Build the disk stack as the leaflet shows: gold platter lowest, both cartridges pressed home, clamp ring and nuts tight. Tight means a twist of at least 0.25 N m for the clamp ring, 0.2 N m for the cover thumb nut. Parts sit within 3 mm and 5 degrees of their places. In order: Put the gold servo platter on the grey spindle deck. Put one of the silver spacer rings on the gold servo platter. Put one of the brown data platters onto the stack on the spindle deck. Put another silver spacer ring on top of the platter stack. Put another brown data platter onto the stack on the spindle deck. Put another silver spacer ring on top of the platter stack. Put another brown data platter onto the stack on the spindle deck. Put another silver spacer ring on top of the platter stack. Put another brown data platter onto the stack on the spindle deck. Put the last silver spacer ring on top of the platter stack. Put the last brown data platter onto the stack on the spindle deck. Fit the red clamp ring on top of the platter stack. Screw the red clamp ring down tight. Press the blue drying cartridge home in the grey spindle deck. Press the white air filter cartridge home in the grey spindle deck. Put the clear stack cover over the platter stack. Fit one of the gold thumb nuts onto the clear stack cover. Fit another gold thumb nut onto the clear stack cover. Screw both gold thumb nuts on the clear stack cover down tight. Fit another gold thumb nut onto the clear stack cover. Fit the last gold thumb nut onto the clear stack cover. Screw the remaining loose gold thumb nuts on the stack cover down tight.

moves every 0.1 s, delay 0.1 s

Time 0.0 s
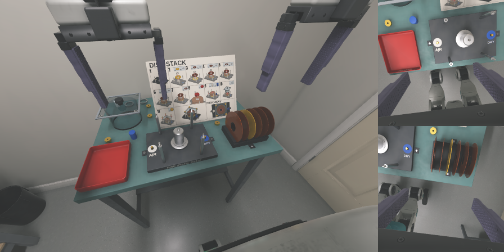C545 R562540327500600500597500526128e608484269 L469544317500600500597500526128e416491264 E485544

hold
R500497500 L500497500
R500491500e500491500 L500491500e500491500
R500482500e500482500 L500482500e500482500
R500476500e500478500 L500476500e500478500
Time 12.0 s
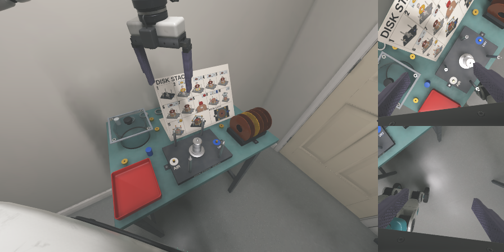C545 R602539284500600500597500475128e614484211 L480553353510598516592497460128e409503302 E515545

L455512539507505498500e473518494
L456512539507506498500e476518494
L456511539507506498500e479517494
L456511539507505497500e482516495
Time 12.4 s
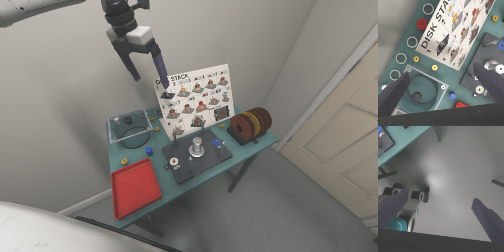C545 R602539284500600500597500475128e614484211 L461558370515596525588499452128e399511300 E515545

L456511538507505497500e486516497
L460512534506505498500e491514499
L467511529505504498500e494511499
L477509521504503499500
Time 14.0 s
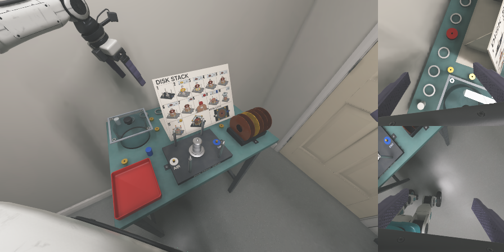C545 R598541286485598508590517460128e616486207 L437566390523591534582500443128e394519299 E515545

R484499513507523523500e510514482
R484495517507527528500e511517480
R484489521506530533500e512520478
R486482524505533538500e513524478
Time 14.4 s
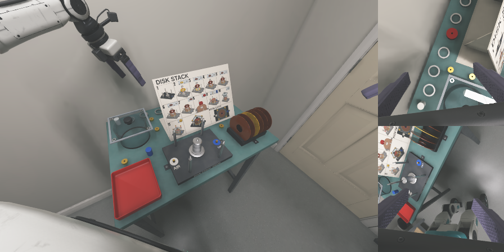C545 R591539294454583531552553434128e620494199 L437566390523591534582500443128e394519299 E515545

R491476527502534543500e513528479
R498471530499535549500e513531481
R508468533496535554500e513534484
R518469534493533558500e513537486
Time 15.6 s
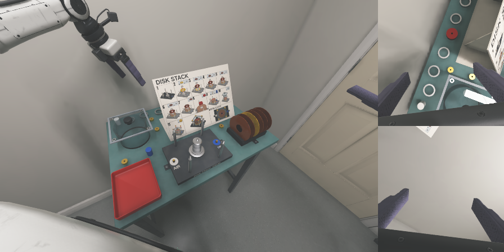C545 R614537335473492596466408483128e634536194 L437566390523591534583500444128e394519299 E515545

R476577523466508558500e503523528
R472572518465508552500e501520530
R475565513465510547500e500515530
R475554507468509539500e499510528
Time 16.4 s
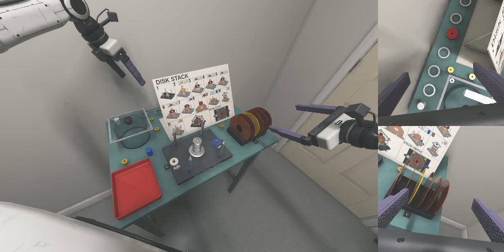C545 R594585345473550583581465547128e634550217 L437566390523591534583500444128e394519299 E515545

R482514494483504515500e498499515
R484510494486503511500e498497514
R487506495489502508500e499498509
R492504497493501505500
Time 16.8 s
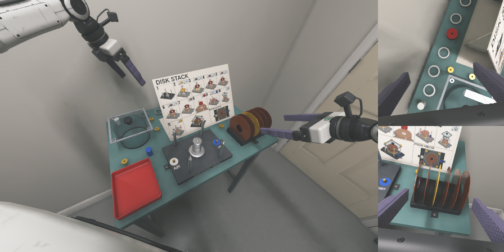C545 R586591343465563570588497547128e633551224 L437566390523591534582500443128e394519299 E515545

R497502499497500502500
R499501499
hold
hold
R498503504500500500460 L499506502500498500460
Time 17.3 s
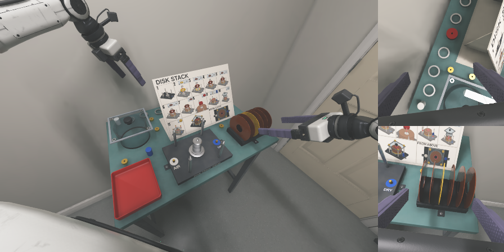C545 R585592342464564568588500547128e633551225 L437566390523591534583500443128e394519299 E515545

R496507508500501500460 L499513503499496500460
R494512513500501500460 L497526506498492500460
R492514516 L496536509497489501500
R493512514500500500460 L495547511497486501460
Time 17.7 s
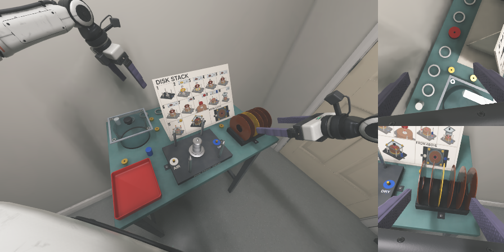C545 R583595346465564568589500546096e631553231 L436574392519592533587499451116e395522301 E515545

R496508510500500500460 L494552512497484501460
R498503505500500500460 L493555512496482502500e515514512
R499501501500500500460 L494555512496482502500e521513516
R500500500500500500466 L494553512496483501500
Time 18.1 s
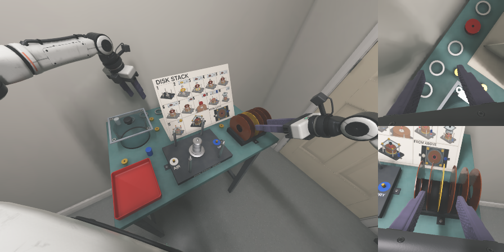C545 R581598350465564568589500546048e630555233 L434597397509595531597499474065e402528307 E515545

R500501501 L494550510497485501500
R498504505 L496543507498489501500
R495508508 L498534505499493501500
R495510510 L499523503
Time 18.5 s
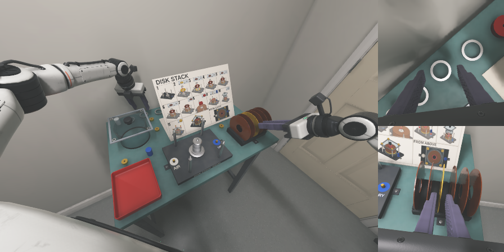C545 R580600351465564568589500546018e629556235 L432617401502596528600500494065e410538312 E515545

R495510510501500500482 L499515501500499500500
R497506506 L499507500
hold
hold
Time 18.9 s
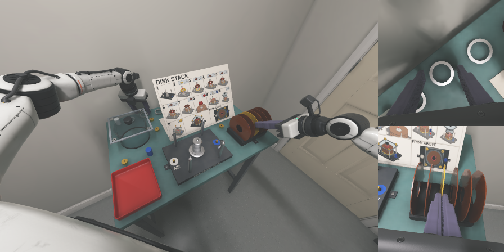C545 R579602355464564569589500546001e628557238 L431623401501596528600500496065e412540312 E515545

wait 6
R500502500
R500496500
R500489500
R501477500502500501500
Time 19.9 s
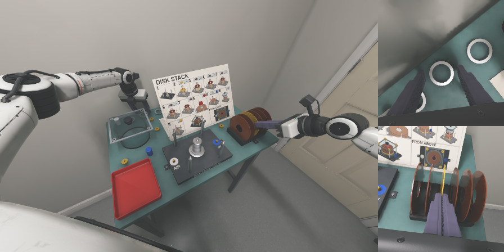C545 R579601355464564568589500546001e628557238 L431623401501596528600500496065e411540312 E515545

R501467499505500503500 L500500500
R501455498510500505500
R501447496515500507500e509491478
R496450493518499504500e509490476
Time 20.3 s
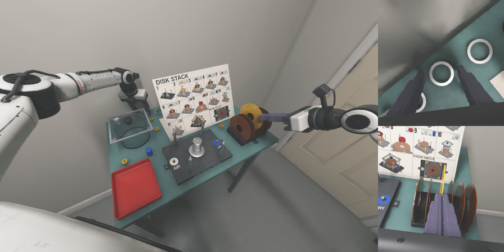C545 R579588354462557573589500546001e630554234 L431623401501596528600500496065e412540312 E515545

R488461491518497499500e507495478
R476480487519495491500e503503484
R465496483520494483500e499518488
R457506479520493478500e492536493
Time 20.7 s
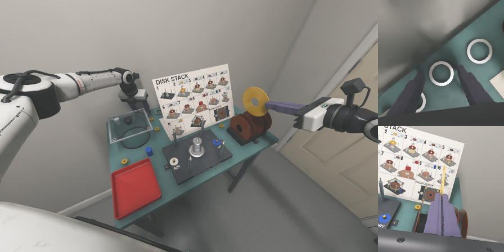C545 R572572349460535585585480548001e632555224 L431623401501596528600500496065e412540312 E515545

R456509479520494476500e486547495
R456511479521494474500e483546496
R453513477522493473500
R450513476523493472500
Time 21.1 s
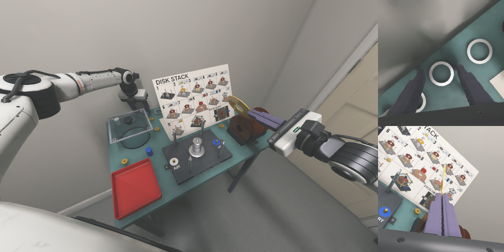C545 R552576339462522590565437543001e625575223 L431623401501596528600500496065e412540312 E515545

R449513475523493472500
R449512475523493472500
R449513475523493472500
R454515477520493475500
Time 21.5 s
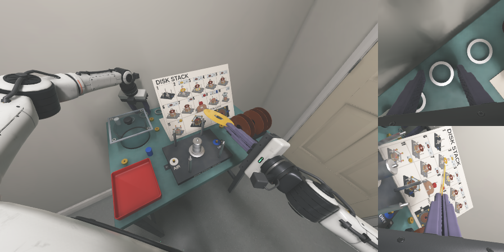C545 R533581330460509591533409524001e617588221 L431623401501596528600500496065e412540312 E515545

R462518482516495480500
R476523488511497487500
R489529495505498494500e487513485
R497528498501499498500
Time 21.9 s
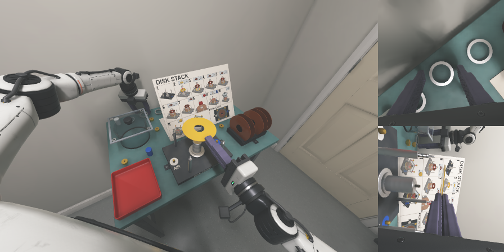C545 R516591321455500589501400500001e605600215 L431623401501596528600500496065e412540312 E515545

R500521500
R500511500
hold
hold
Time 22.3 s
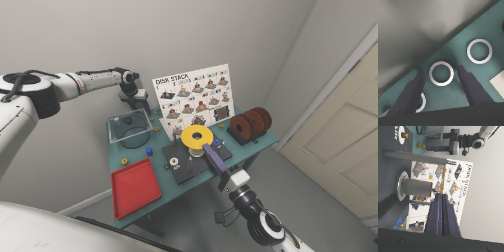C545 R515598321454500589500400500001e603602212 L431623401501596528600500496065e412540312 E515545

R501506498 L500504500
R502512497 L500508500
R502513497 L500509501
R501513499501500500500 L501508501500500500476
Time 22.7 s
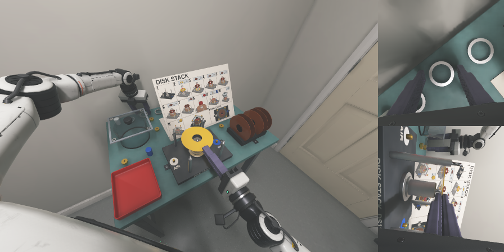C545 R516601321454500589500400500001e601603209 L431625401501596528600500496065e412541312 E515545

R500517500 L501505500
R500522500
R500531500
R499527502500500500510
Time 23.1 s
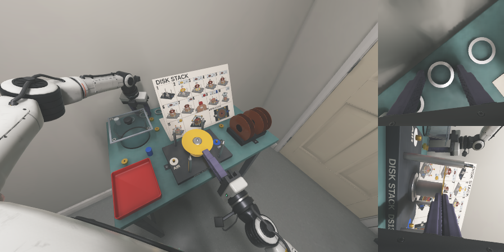C545 R516608320454499589501400499001e593607202 L432627402501596528600500496061e413542313 E515545

R499524501499500499507
R500520500498501499500
R500510500e475502491
Re485501495
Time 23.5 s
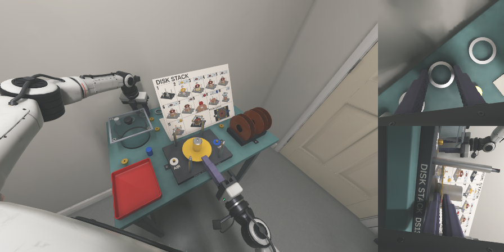C545 R516618320454500589500400500006e573612190 L431627402501596528600500496050e413542313 E515545

L500496500
L500489500
L500475500e495484499
Re501500500 L501460499e494476497
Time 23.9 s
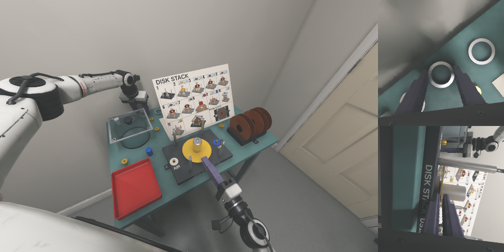C545 R516619320454500589500400500006e569612189 L431625402501596528600500496050e412541312 E515545

R502500497 L501453497
R505500492 L503456493
R509499484 L504466491
R514499477499501501500 L503478491
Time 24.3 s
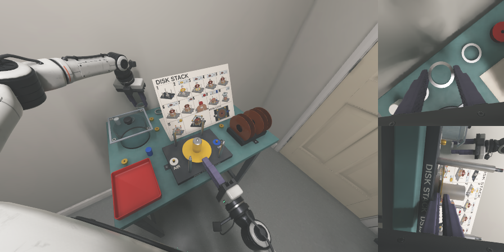C545 R517619318454500589500400500006e569611184 L432605400501596528600500496050e407529310 E515545

R517497481496502504500 L505485488
R518494493493503507500 L507488483
R518490502491504509512e581483527 L509488481
R522487508489506512500e592473546 L511489475
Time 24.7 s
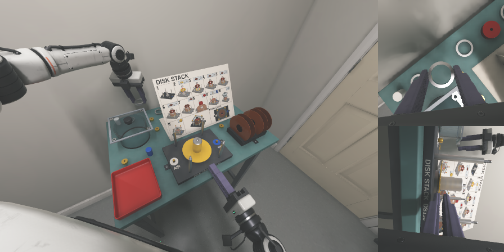C545 R525617312457503590507401507006e588605184 L435598394501596528600500496050e402526306 E515545

R527491512485507514500 L514490468
R528490515483508515500 L516491463e483488485
R530487518480509517500 L520491457
R535484521476510520500 L526490450
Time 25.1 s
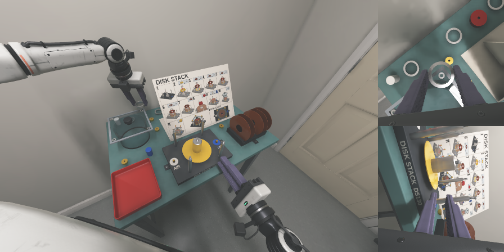C545 R536612317465516592530409527018e612593202 L441593379501596529600500496050e394521300 E515545

R537483522474511523500 L535491451
R537482521474512524500 L545493457
R536482521474512523500 L552495465e521487512
R535482520475511523500 L554496470e529485516
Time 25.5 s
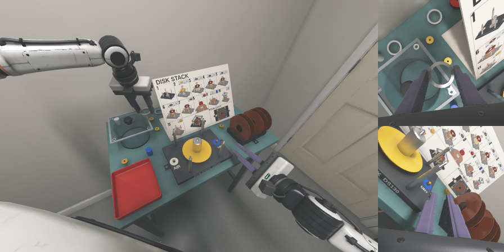C545 R552604327471540587563440548018e625577216 L458590359501596528600500496050e396517300 E515545

R534482520476511523500 L549497475e530486515
R533481520476511522500 L542498479
R525486520479509520500 L531499485
R514496521484507515500 L519500490
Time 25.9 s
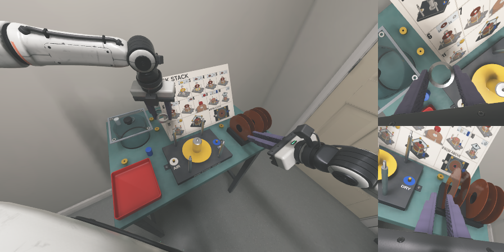C545 R567596336468559574585483550018e629565225 L478588349501596528600500496050e408512306 E515545

R504504519490505509500 L516500491
R498507514495502504500 L519500490
R497507508 L520500490
L518500491
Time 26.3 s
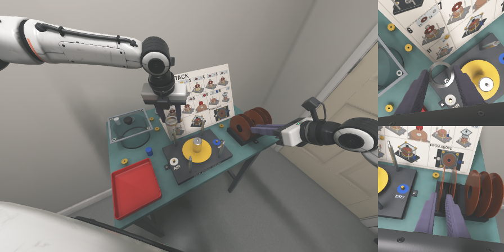C545 R569597343464565568588500547018e627567232 L486588345501596528600500496050e414511308 E515545

L523500489
L533500484e531493507
L540502480e539492507
L542505479e540495506
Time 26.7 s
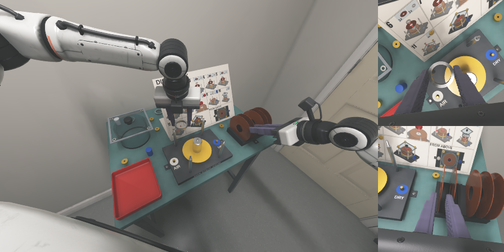C545 R569598343465565568589499546018e627567232 L496589340501596527600500496050e422510310 E515545

L533514483
L518524490
L507526497
L502522499
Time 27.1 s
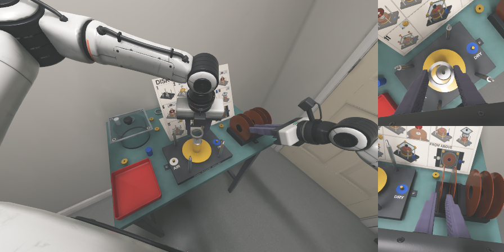C545 R569598343465564568589499546018e627567232 L509596333501596528600500496050e437512313 E515545

L501513500
L500505500
hold
hold
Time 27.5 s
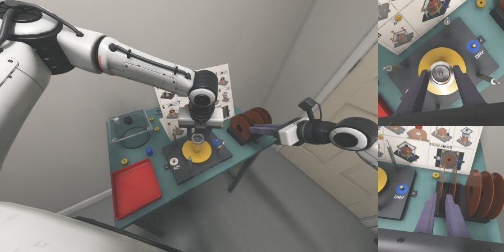C545 R569598343465564568589499546018e627567232 L510601333501596528600500496050e437514314 E515545

R498505505 L499503500
R495509509500500501500 L500507501
R494511511 L500511501
R495510510500500500482 L500513500
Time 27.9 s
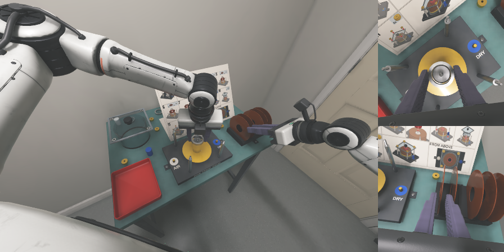C545 R567600346464564568588500547018e626568234 L510603333501596528600500496050e437515314 E515545

R497506506 L500519500
L500525500e507510503
L500526500
L500522500500500500515
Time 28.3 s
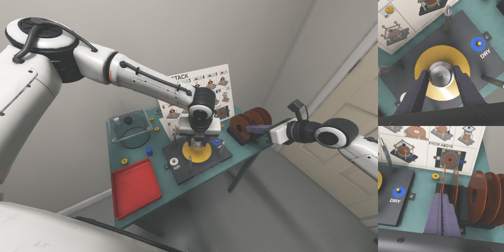C545 R566602348464564568588500547001e624570236 L510613333501596528600500496050e440520316 E515545

L500516500
L500509500
R500500500 L500504500
hold
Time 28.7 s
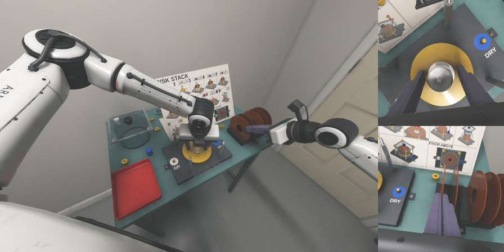C545 R566602348464564568588500547001e624570236 L510618333501596527600500496065e440523317 E515545

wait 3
L500498500
L500493500
L500484500
L500469500
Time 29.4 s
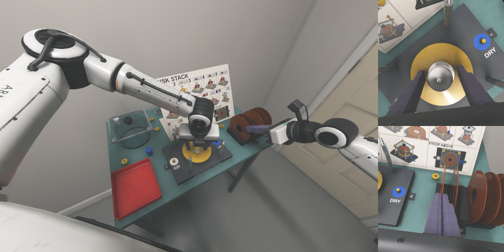C545 R566602348464564568588500547001e624570236 L510616333501596528600500496065e440521316 E515545

L499458501e492476493
L494456503
L489461505
L487474506
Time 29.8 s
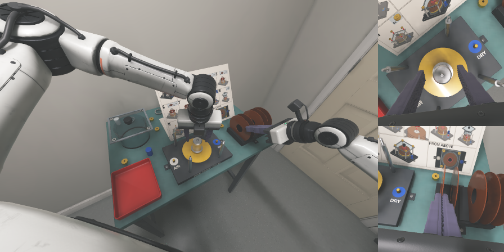C545 R566602348464564568588500547001e624570236 L508599334501596528600500496065e434512313 E515545

R500499500 L487486506
R500494500 L485491507
R500486500 L482491508499500501500
R500475500503500501500 L483493507
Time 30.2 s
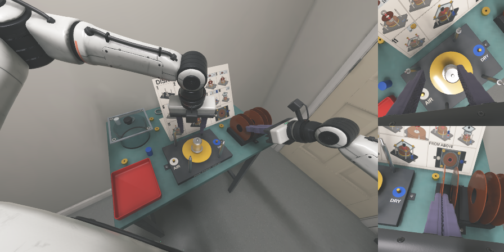C545 R566601348464564568589500547001e624569236 L502592337501596527600500496065e427510311 E515545

R501466499506500503500 L486496507
R502455498511500506500 L488499506
R500447496516500507500 L489500505
R495452493518498503500 L488500505e490498497
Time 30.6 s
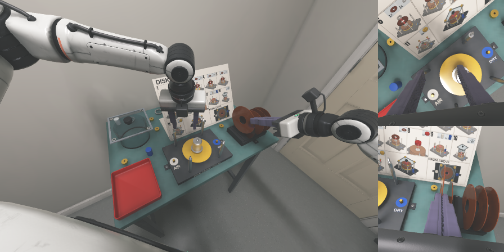C545 R567584347461553575589500546001e627566231 L496590340501596527600500496065e422511310 E515545

R487463491520496496500 L486500507
R475483487522495486500 L484500508499500500500
R464500482524493477500 L481501509
R457509479525492472500 L482500508
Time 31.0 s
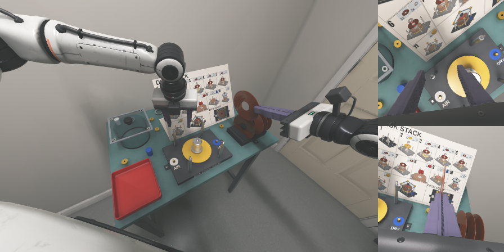C545 R559572342461533586583474548001e627570225 L489591343501597526600500496065e415512309 E515545

R454513478526492469500 L484500507
R454514478526492468500 L484500507
R453514478526492468500 L482500508499500500500
R453514477526492468500 L482500508
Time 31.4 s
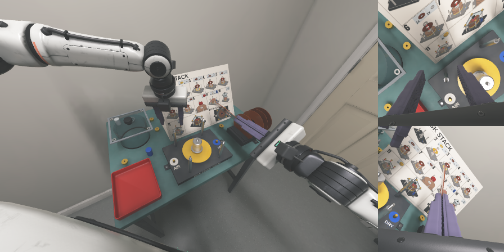C545 R541577334462519590558429539001e621581223 L483591346501597526600500496065e411513307 E515545

R453515477526492468500 L481500509e488501494
R458517479523493471500 L473501513e482503491
R465521483519494476500 L462501518499500500500e475506487
R478527490512496485500 L451502523
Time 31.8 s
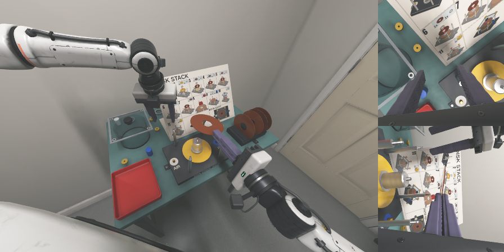C545 R521584324457504590515402511001e610595220 L473591350501597525600500495065e404515304 E515545

R491531496505498494500 L445502526499499500500
R498526499 L443502526
R500519500 L444502526499500501500
R501509500500500500500 L447504524e487506490
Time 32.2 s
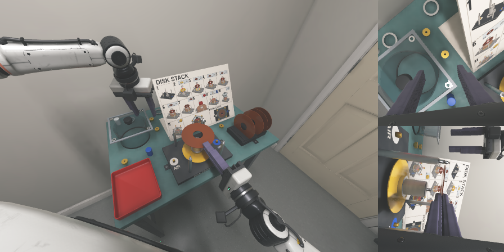C545 R515597321454500589501400500001e602602211 L447591362501597523600499496065e390521296 E515545

R501503500 L453506522499500501500
L466505516
L476505512
L478504513500500500500
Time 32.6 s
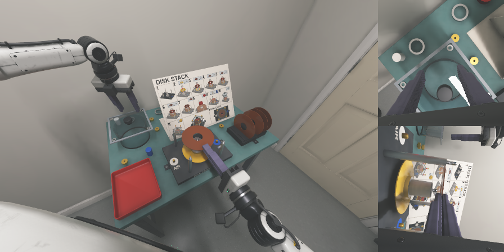C545 R515598321454500589500400500001e602602211 L429594370501598521600500496065e387524294 E515545

L476505517
L475508523499500501500
L478508528
L485506525
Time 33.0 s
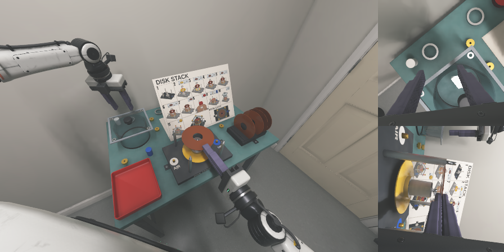C545 R516598321454500589500400500001e602602211 L419597379501598519600500496065e390526298 E515545

L492506519
L494515517
L495527517500500500500e515509512
L497539511e512514511
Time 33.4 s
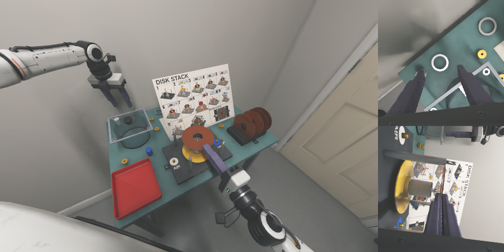C545 R515598321454500589500400500001e602602211 L415600387501598519600500496065e394528302 E515545

L499543504e506516506
L500535500
L500521500
R500500500 L500509500
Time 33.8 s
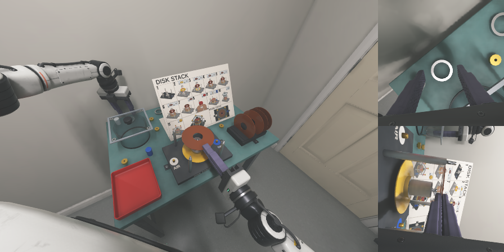C545 R516598321454500589500400500001e603602211 L414617390501598519600500495065e399533305 E515545

hold
hold
hold
R500505500 L500504500
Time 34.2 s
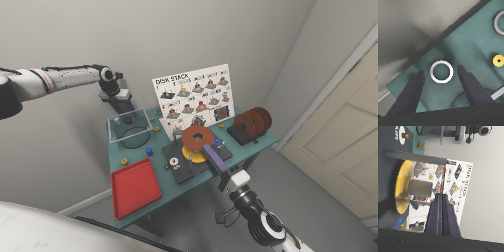C545 R515598321454500589500400500001e602602211 L414619390501598519600500496065e399535305 E515545

R500511499501500500500 L500508500
R500513499 L500513500
R500513499 L500516500
R500514500 L500514501
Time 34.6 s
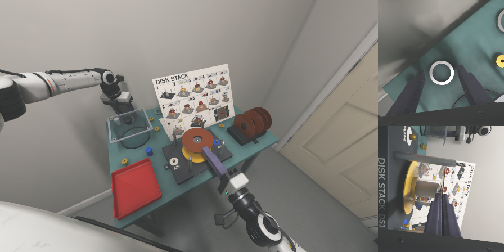C545 R516602321454499589500400499001e599604207 L414623390501598519600500496065e399536306 E515545

R499517500 L500510500500499500476
R500522500 L500505500
R500523500500500500510 L500502500500500500500
R500518500500500500507
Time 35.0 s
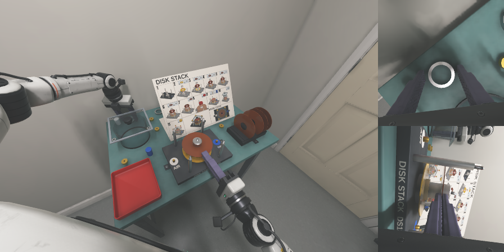C545 R515612321453499588500400499001e587609198 L414627390501598519600500496053e400539306 E515545

R500512500
R500506500
hold
hold
